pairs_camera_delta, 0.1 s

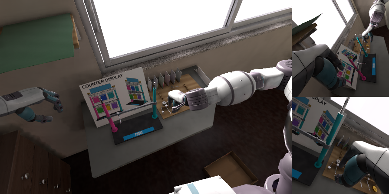R 156 62 867, -4 61 79, -30 -76 57, 12, tips 21 35 153, 23 81 155, 9 54 93. L -352 61 552, 16 48 86, -53 78 -34, 24, tips 21 -35 153, 30 -80 155, 6 -80 155. Base. Camera 865, -5 -64 -77

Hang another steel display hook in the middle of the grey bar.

R: position x=+40 y=-16 z=+39 rotation rx=-0.2 ry=+0.5 rz=-1.1 grip=+1 thumb thumb_x=+1 thumb_y=-1 thumb_z=+0 index index_x=+0 index_y=+0 index_z=+0 middle middle_x=+0 middle_y=+0 middle_z=+0 | L: position x=+0 y=+1 z=+0 rotation rx=-0.1 ry=+0.0 rz=+0.0 grip=+1 thumb thumb_x=+0 thumb_y=+0 thumb_z=+0 index index_x=+0 index_y=+0 index_z=+0 middle middle_x=+0 middle_y=+0 middle_z=+0 | base forward=+0 left=+0 turn_left=+0.0
